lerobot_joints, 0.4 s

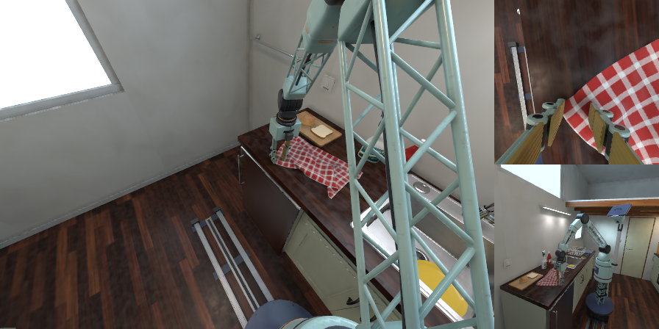R joints -22 47 102 0 31 -15, 756 293 196, 0 0 -100, 60 -80 0, 46. Torso joints 220. Base. Head 19 48. Camera 54 235 907, 63 21 -75, 32 -95 0
{"j1.pos": -21.9, "j2.pos": 47.2, "j3.pos": 102.4, "j4.pos": 0.1, "j5.pos": 30.6, "j6.pos": -15.3, "grip.pos": 26, "t1.pos": 220.1, "forward.pos": 0.0, "left.pos": 0.0, "turn_left.pos": 0.0, "pan.pos": 18.9, "tilt.pos": 48.4}

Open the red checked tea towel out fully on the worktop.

{"j1.pos": -21.9, "j2.pos": 47.3, "j3.pos": 102.4, "j4.pos": 0.1, "j5.pos": 30.4, "j6.pos": -15.3, "grip.pos": 21, "t1.pos": 220.0, "forward.pos": -0.1, "left.pos": -0.1, "turn_left.pos": 0.0, "pan.pos": 18.9, "tilt.pos": 48.4}
